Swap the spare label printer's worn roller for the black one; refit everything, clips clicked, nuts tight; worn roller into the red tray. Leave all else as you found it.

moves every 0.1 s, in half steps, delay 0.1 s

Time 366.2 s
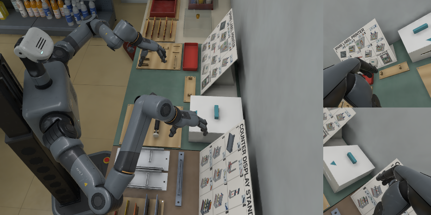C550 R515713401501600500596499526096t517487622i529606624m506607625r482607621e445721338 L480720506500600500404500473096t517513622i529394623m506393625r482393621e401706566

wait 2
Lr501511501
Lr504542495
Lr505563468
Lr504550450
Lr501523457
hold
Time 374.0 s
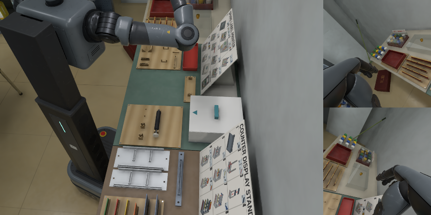C550 R520657568500600501547499588096t517487622i529606623m506607625r482607621e517665474 L419664615501600500454500411096t517513622i529394623m506393625r487460566e323650600

R505504503 B500500474
B500500469
R501498496 B500500464
L499498494 B500500458
R499498497 B500500454
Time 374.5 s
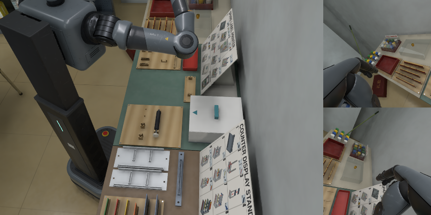C550 R529657553500600501556499583096t517487622i529606623m506607625r482607621e515665458 L434664611500600500444500417096t517513622i529394623m506393625r487460566e337650607

B500500449
B500500445
B500500440
R499498497 L499498497 B500500436
B500500433
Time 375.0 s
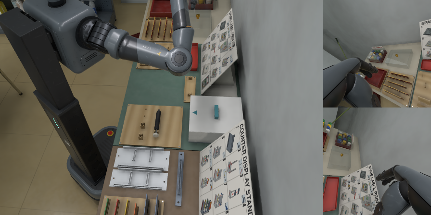C550 R539657523500600501572499569096t517487622i529606623m506607625r482607621e506665432 L458664599500600500428500430096t517513622i529394623m506393625r487460566e364650614

R499500497 B500500428
B500500425
L501500498 B500500422
B500500419
B500500418
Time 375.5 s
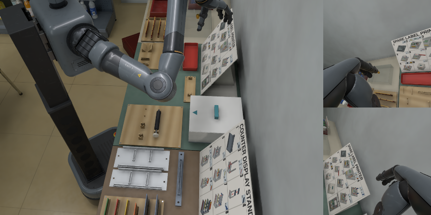C550 R544657480500600501588499547096t517487622i529606623m506607625r482607621e486665401 L487664575500600499412500452096t517513622i529394623m506393625r487460566e401650616

R498498499 B500500415
B500500413
B500500412
B500500412
B500500411
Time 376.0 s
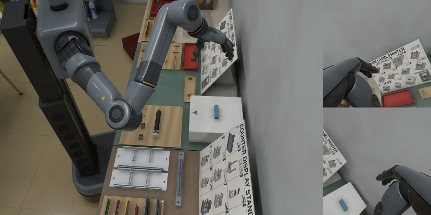C550 R534657432501600500598499517096t517487622i529606623m506607625r482607621e454665374 L509664540500600500402500482096t517513622i529394623m506393625r487460566e441650605

B500500412
B500500412
B500500413
B500500414
B500500416
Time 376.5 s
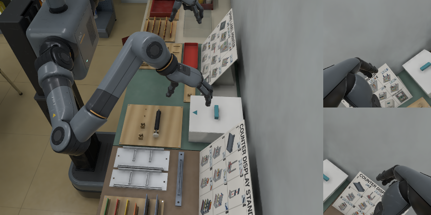C550 R509657388501600500599499485096t517487622i529606623m506607625r482607621e415665359 L520664498500600500401500514096t517513622i529394623m506393625r487460566e475650582

B500500418
B500500421
B500500424
B500500427
B500500431
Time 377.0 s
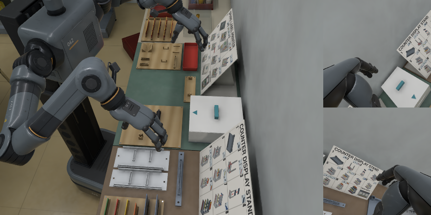C550 R474657356501600500590499457096t517487622i529606623m506607625r482607621e377665356 L518664459500600500410500543096t517513622i529394623m506393625r487460566e499650552

B500500434
B500500438
B500500444
L501500503 B500500448
B500500452
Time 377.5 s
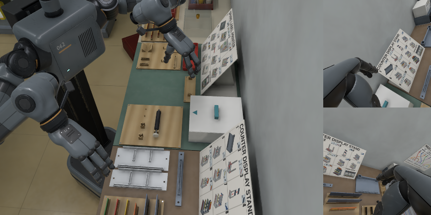C550 R442657340501600500578499437096t517487622i529606623m506607625r482607621e348665362 L508664429500600500422500562096t517513622i529394623m506393625r487460566e511650526

R503500502 B500500457
B500500463
L502500501 B500500469
B500500474
B500500479
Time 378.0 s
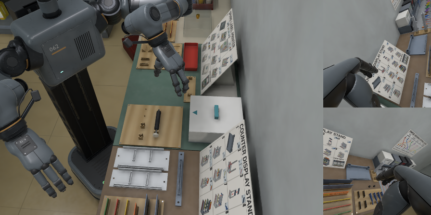C550 R420657333501600500568499426096t517487622i529606623m506607625r482607621e332665368 L498664413500600500432500573096t517513622i529394623m506393625r487460566e515650509

B500500485
R502498501 L501500503 B500500491
hold
hold
hold
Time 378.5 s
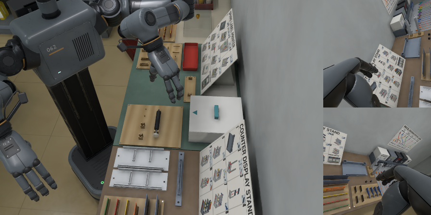C550 R414657332501600500565499424096t517487622i529606623m506607625r482607621e328665370 L495664409500600500435500576096t517513622i529394623m506393625r487460566e516650505

Lt500495502i499505501m500506500 B500500500
Lt500489502i499511501m500511500
Lt500489502i499511501m500512500
Lt500490500i499512500m500512500
Lt500490500i499512500m500512500
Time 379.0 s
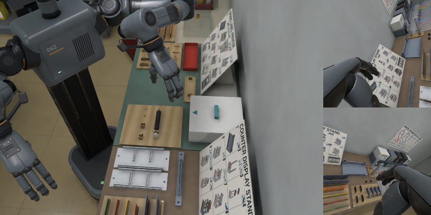C550 R414657332501600500565499424096t517487622i529606623m506607625r482607621e328665370 L495664409500600500435500576080t517502624i528406625m506405625r487460566e516650505

Lt500491500i499511500m500512500
Lt500489500i499511500m500512500
Lt500490500i499512500m500512500
Lt500491500i499506500m500507500
Lt500491500i499506500m500505500
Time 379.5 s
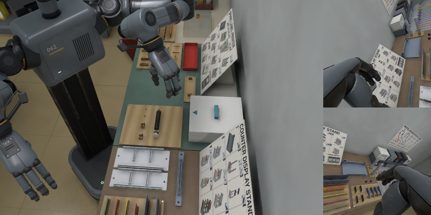C550 R414657332501600500565499424096t517487622i529606623m506607625r482607621e328665370 L495664409500600500435500576046t517487624i526425625m506424625r487460566e516650505

Lt500497499i500504499m500503499
Lt501482496i499512497m500511497r500500498
Lt500498500i500501500m500502500r500500501
Lt500492499i500502500m500503500r500500499
Lt499505501i500495501m500496501r500500501
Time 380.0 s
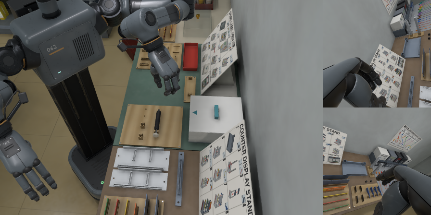C550 R414657332501600500565499424096t517487622i529606623m506607625r482607621e328665370 L495664409500600500435500576026t517474623i525432624m506431623r487460566e516650505

Lm500497501
hold
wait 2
L501498498
L505496493498504496500
L512492486494508491500
